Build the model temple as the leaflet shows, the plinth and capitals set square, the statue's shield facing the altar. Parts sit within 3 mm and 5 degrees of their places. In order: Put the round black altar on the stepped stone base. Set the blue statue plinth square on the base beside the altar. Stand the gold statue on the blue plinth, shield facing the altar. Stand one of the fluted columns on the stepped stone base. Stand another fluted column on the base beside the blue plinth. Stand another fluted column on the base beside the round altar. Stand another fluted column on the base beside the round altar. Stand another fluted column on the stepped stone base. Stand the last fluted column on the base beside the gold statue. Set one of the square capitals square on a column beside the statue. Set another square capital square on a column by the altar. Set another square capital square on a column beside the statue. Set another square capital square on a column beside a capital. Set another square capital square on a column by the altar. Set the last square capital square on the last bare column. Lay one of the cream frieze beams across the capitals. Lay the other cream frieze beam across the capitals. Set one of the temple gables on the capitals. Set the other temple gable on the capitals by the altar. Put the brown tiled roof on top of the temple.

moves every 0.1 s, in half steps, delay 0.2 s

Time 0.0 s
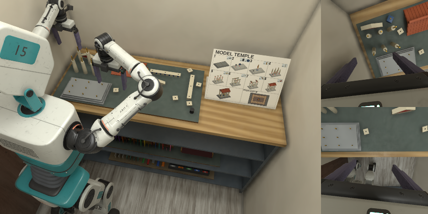C552 R447734469500600500594500466128e497679414 L375740551500600500594500465128e363683478

hold
B500500498
B500500492
B500500484
B500500476
L503500499 B500500468
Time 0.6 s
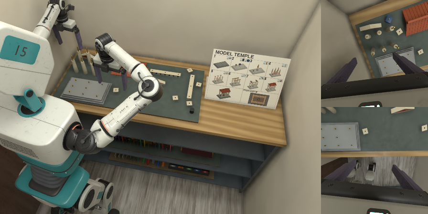C552 R448734468500600500593500464128e497679413 L378740551500600500593500464128e364683478

R501500498 B500500461
B500500454
B500500448
L503500499 B500500441
